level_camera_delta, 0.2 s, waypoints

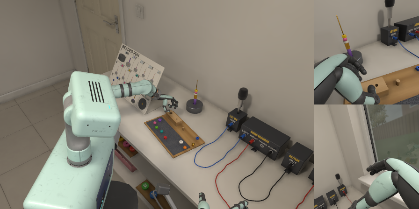R 151 543 331, 45 44 78, 90 -21 -39, 81, tips 13 -10 103, 18 89 104, 3 90 105. L 82 887 1081, 35 82 -45, -79 0 -61, 17, tips 14 -19 90, 14 -60 91, 5 -37 62. Base. Camera 981, 0 62 79, 100 0 0

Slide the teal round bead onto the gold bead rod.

R500500500 L471510478499518500499t500500500m500500499 B500500500
